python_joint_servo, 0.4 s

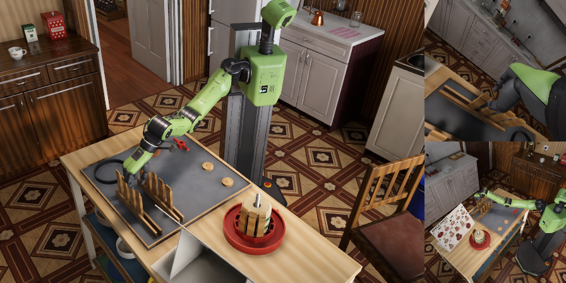R joints 63 45 53 -88 24, 573 -641 177, -4 -6 -100, 49 -87 4, 15, tips 15 26 124, 15 68 125, 6 44 74, -10 40 66. Torso joints 607. Base. Camera 1578 -639 1093, -78 21 -59, 23 97 3
arm.servo_j([1.094, 0.778, 0.932, -1.536, 0.427])
arm.gripper.move(0.015)
arm.move_thumb(0.015, 0.026, 0.124)
arm.move_index(0.015, 0.068, 0.125)
arm.move_middle(0.006, 0.044, 0.074)
arm.move_ring(-0.010, 0.040, 0.066)
torso.move(0.607)
base.move(0.000, 0.000, 0.000)

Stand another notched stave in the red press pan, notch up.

arm.servo_j([1.088, 0.773, 0.922, -1.525, 0.436])
arm.move_thumb(0.015, 0.025, 0.124)
arm.move_middle(0.006, 0.044, 0.073)
